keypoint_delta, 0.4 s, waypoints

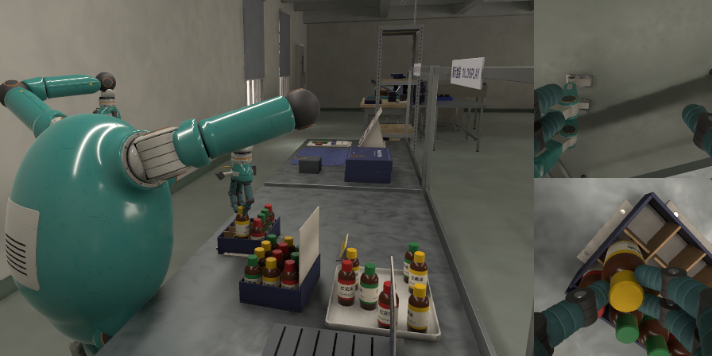R -82 412 1280, -2 100 2, -52 -3 85, 15, tips 0 -16 145, 12 16 146, -12 16 146. L -586 271 1630, 0 100 0, 59 1 81, 90, tips 0 54 146, 12 -53 147, -12 -53 147. Base. Camera 558, 0 24 97, 100 2 0

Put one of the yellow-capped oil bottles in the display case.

R500535500492500514507501488t500514494i500487495m500489496 L500500500 B500500500
